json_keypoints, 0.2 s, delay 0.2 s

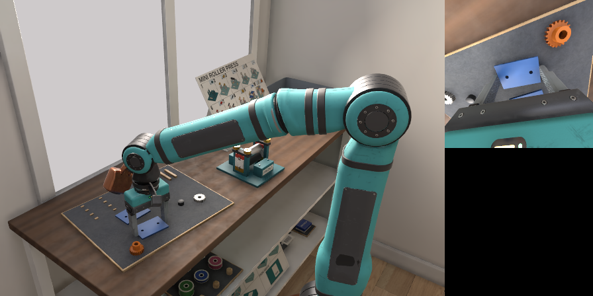R 553 58 23, 0 0 -100, 45 89 0, 83. Camera 32 795 740, 34 -81 -47, -92 -39 2
{"arm": {"points": [553.0, 58.3, 143.1, 529.4, 12.2, 23.3, 576.2, 103.8, 22.9]}}

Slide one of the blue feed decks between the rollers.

{"arm": {"points": [534.3, 23.8, 188.4, 513.5, -18.3, 68.6, 554.3, 65.2, 68.2]}}
